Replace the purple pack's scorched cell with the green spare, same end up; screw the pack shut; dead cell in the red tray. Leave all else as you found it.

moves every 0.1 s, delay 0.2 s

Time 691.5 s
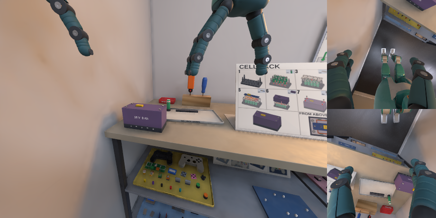C518 R529499307499600500401499486126t500425646i512574647m488574647e602453290 L448492297500600500599500513126t500575645i512426647m488426647e504429246 E493519

hold
R500495499501500500500e498504501 L500495499501500500500
R500486499e497507500 L500485499e501493496
R500479499501500500500e495504497 L500479499501500500500e500488495
R500482500e493503495 L500483499e499487496
R500494501499500500500e493509497 L500494501499500500500e498493500
R500505502498500500500e495515501 L500505502498500500500
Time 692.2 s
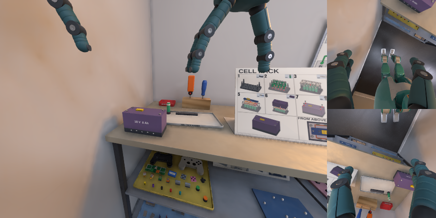C518 R529498306499600502401499486126t500425646i512574647m488574647e601461289 L448491296500600502599500513126t500575645i512426647m488426647e504432244 E493519

Re497512503
R500501501
hold
L500499499
R500496500t500506500i500494500m500494500 Lt500493500i500507500m500507500
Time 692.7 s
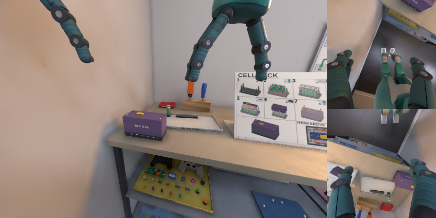C518 R529502307499600500401499487126t500425646i512574647m488574647e598468289 L448494296500600500599500513126t500575645i512426647m488426647e503434245 E493519

R500489500t500512500i500488500m500488500e500486498 Lt500490501i500506501m500506501
R500481500t500511500i500489500m500489500e502474496 Lt500489504i500509503m500509503
R500474499t500509499i500490499m500490499e501467495 L500499500t500498499i500503499m500503499
R500473499t500507500i500489500m500489500e500468495 Lt500500499i500502499m500502499
R500474500t500506500i500489500m500489500e499471494 Li500500498m500500498
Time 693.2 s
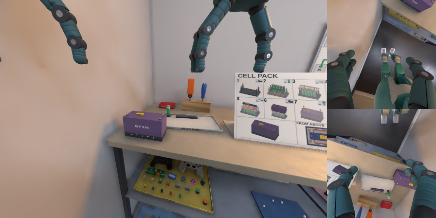C518 R529497307499600500401499486108t500436646i512562647m488562647e599463288 L448495296500600500599500513115t500565648i512433648m488433648e503434244 E493519

R500482500t500506500i500490500m500490500e499479495 Lt500499499i500502499m500502499
R500491500t500507500i500496500m500496500e499489497 Lt500493501i500507501m500507501
Rt500507500i500497500m500497500 Lt500499500i500501500m500501500
Rt500498500i500498500m500498500 Lt500493501i500506501m500506501
Rt500508501i500489500m500489500 Lt500502499i500498499m500498499
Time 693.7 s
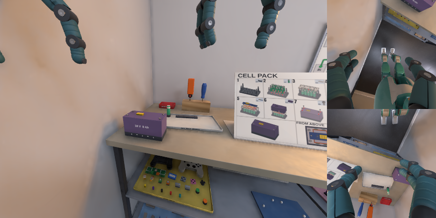C518 R529487307499600500401499487086t500446646i512549647m488549647e599450286 L448495296500600500599500513107t500563646i512439647m488439647e503434245 E493519

Rt500503500i500499500m500499500
Rt500509500i500495500m500495500
Rt500500499i500504500m500504500
B501498500
B504494499
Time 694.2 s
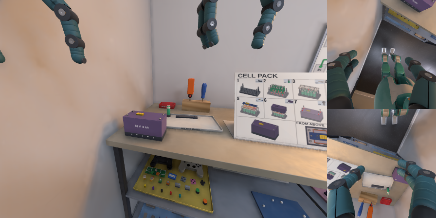C518 R529487307499600500401499486074t500453646i512544647m488544647e599450285 L448495296500600500599500513109t500564646i512438646m488438646e503434245 E493519

B506490498
B508487498
B510484498
B511481498
B513478497
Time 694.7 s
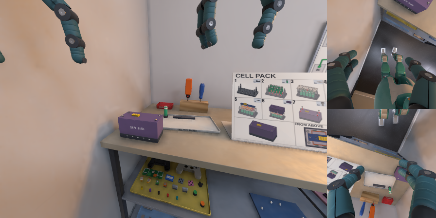C518 R529487307499600500401499486079t500451646i512547647m488547647e599450286 L448495296500600500599500513110t500564646i512437646m488437646e503434245 E493519

B515475496
B516472496
B518470496
B519468496
B520466495
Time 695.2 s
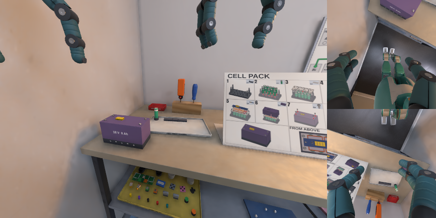C518 R529487307499600500401499486079t500451646i512547647m488547647e597450284 L448495296500600500599500513110t500564646i512437646m488437646e502434243 E493519

B521465495
B522463495
B523462495
B523461494
B523461494
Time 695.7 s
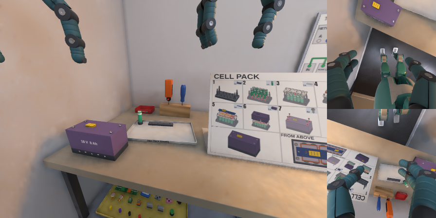C518 R529487307499600500401499486079t500451646i512547647m488547647e597450284 L448495296500600500599500513110t500564646i512437646m488437646e501434243 E493519

B523461494
B523461495
B523461495
B522462495
B522464495
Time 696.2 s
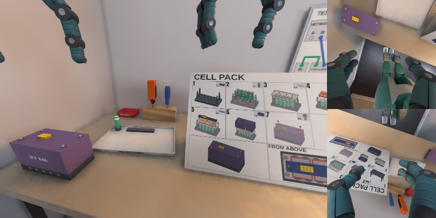C518 R529487307499600500401499486079t500451646i512547647m488547647e597450284 L448495296500600500599500513110t500564646i512437646m488437646e501434243 E493519

B521465495
B520467495
B519468495
B517471496
B516473496
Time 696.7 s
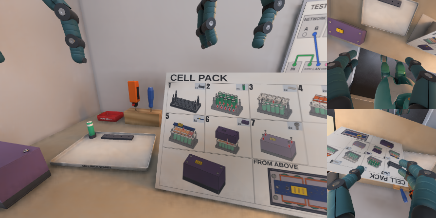C518 R529487307499600500401499486079t500451646i512547647m488547647e597450284 L448495296500600500599500513110t500564646i512437646m488437646e502434243 E493519

B514476497
B513479497
B511482497
B509484498
B507488499
